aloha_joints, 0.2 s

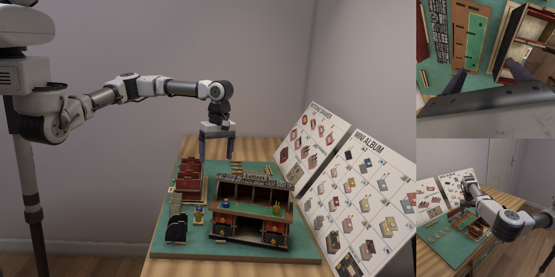R joints -60 100 86 100 79 94 33, 737 86 130, -3 0 -100, -96 -29 3, 91. Torso joints 609. Base. Camera 544 -921 506, 15 94 -29, 99 -15 3
[-1.054, 1.742, 1.501, 1.746, 1.376, 1.633, 0.576, 0.83, 0.609, 0.000, 0.000, 0.000]

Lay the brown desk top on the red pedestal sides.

[-1.006, 1.728, 1.503, 1.686, 1.394, 1.632, 0.744, 0.87, 0.609, 0.000, 0.000, 0.000]
